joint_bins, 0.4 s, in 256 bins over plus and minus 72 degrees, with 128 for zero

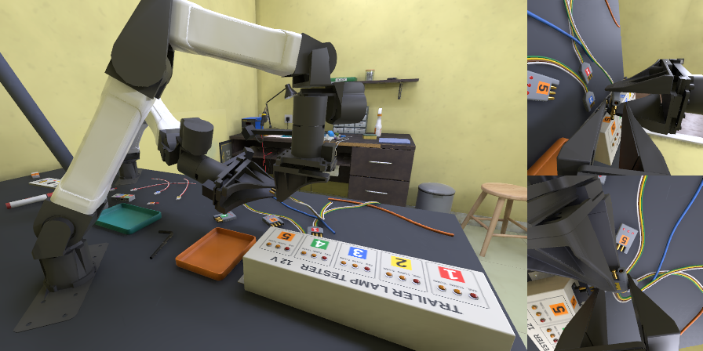R joints -5 33 70 77 85 39, 444 -292 93, 1 9 -100, 70 71 7, 33. L joints 66 55 67 -11 112 -100, 430 -279 101, 69 -63 -35, 3 -45 89, 24. Camera 254 -734 279, 31 91 -30, 95 -33 -2

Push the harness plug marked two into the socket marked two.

128 129 127 128 128 127 77 128 127 131 126 128 128 84
